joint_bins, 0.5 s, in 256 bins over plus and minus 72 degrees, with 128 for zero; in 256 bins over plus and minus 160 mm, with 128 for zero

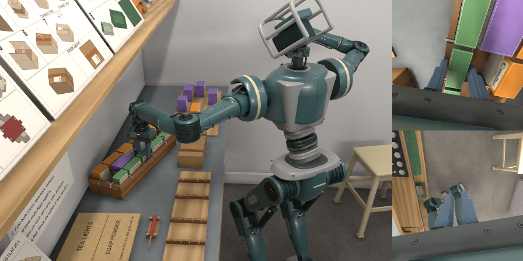R joints 100 64 -75 118 -75 109 73, 369 -274 250, 1 -1 -100, -27 -96 1, 15. L joints 89 116 -95 103 -91 85 -63, 220 604 87, -1 0 -100, 77 64 0, 36. Torso joints 330. Base. Camera -1084 934 943, 80 -35 -49, -42 -91 -3

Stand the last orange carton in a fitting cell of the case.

127 128 128 128 127 127 128 34 133 122 137 137 129 141 148 92 131 128 128 128
